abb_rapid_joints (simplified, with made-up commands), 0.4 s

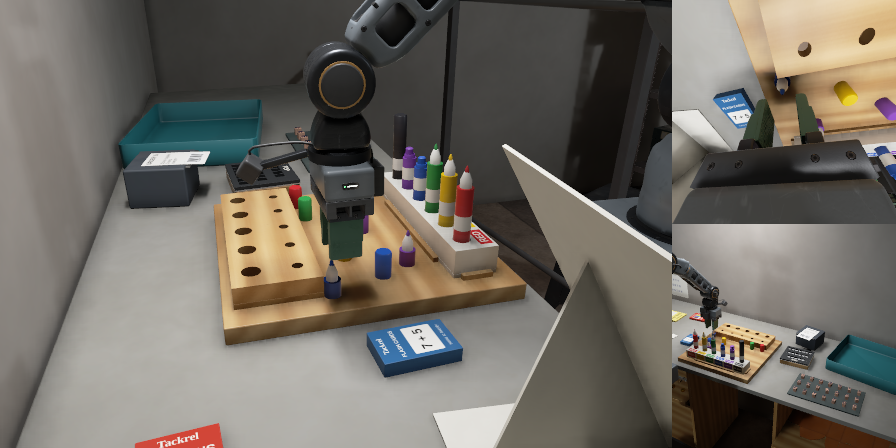R joints 3 31 104 0 45 -6, 516 -22 97, 0 0 -100, 6 -100 0, 30. Torso joints 464. Base. Camera 610 550 386, -14 -90 -42, -99 16 -2
MoveAbsJ [2.8,31.1,103.8,-0.2,45.2,-6.3], v10, fine, tool0;
g_MoveTo 30.3;
Set_torso [464.2];
Set_base [0.0,0.0,0.0];

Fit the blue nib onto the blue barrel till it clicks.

MoveAbsJ [2.8,34.6,104.2,-0.2,41.3,-6.3], v80, fine, tool0;
